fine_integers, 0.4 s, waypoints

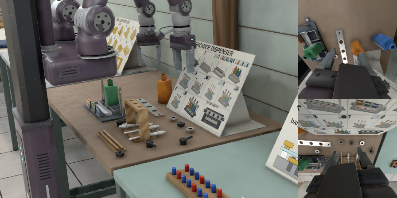R 398 -125 211, 1 0 -100, 21 -98 0, 62. L 395 201 179, -1 0 -100, 93 -38 -1, 70. Base. Camera -374 -1715 615, 35 89 -28, 92 -38 -7
39768,-12471,21071,-31246,-3262,-95,6159,39493,20135,17898,-26029,-17518,105,7043,0,0,0

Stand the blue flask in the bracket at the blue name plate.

39780,-12474,21063,-31240,-3260,-85,6159,48025,18445,18688,-21602,-22836,35,7043,-3,2,0
